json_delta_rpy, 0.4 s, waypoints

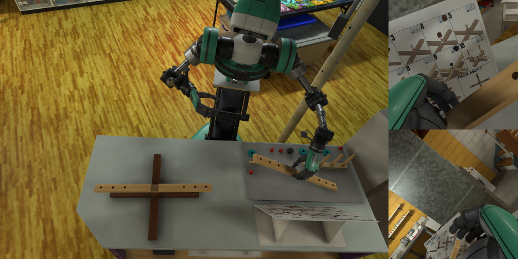R 449 -127 1247, 11 99 0, 99 -11 -1, 55, tips 15 12 124, 21 81 126, 4 82 125, -12 82 122, -27 84 109. L 588 299 1018, 2 -36 -93, -99 -11 1, 29, tips 15 -26 124, 23 -70 125, 5 -71 126, -12 -59 119, -28 -66 109. Base. Camera 1213 -192 2077, -59 -2 -80, -13 99 8

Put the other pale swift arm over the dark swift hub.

{"right": {"position": {"x": -5.4, "y": 42.7, "z": -0.7}, "rotation": {"roll": 0.0, "pitch": 0.0, "yaw": 6.3}, "thumb": {"thumb_x": 0.0, "thumb_y": 0.1, "thumb_z": 0.0}, "index": {"index_x": 0.0, "index_y": -0.2, "index_z": 0.0}, "middle": {"middle_x": 0.0, "middle_y": -0.1, "middle_z": 0.0}, "little": {"little_x": -0.4, "little_y": 0.1, "little_z": 0.1}}, "left": {"position": {"x": -30.3, "y": -60.5, "z": 63.4}, "rotation": {"roll": -14.5, "pitch": -0.5, "yaw": -1.1}, "grip": 0.15, "thumb": {"thumb_x": 4.9, "thumb_y": -42.5, "thumb_z": -21.2}, "index": {"index_x": -2.3, "index_y": 27.4, "index_z": -10.1}, "middle": {"middle_x": -0.4, "middle_y": 16.7, "middle_z": -6.6}, "ring": {"ring_x": -0.1, "ring_y": -0.6, "ring_z": 0.2}, "little": {"little_x": 0.1, "little_y": 0.1, "little_z": 0.0}}, "base": {"forward": 0.0, "left": 0.1, "turn_left": 0.0}}
